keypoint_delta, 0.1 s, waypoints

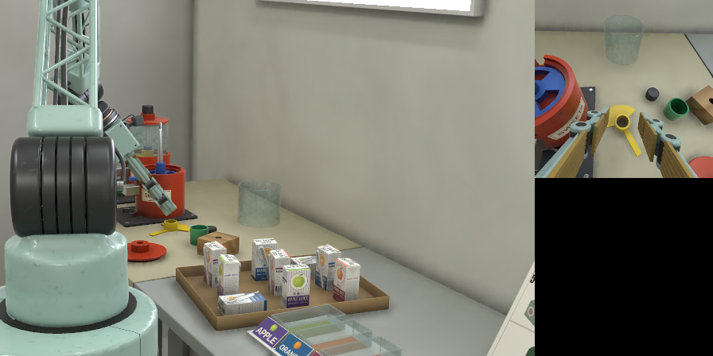R -244 548 2020, 57 80 17, 29 0 -96, 56. Base. Camera 625, 1 23 97, 100 -3 0

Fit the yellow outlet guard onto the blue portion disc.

R505514502500500500500500500 B500500501
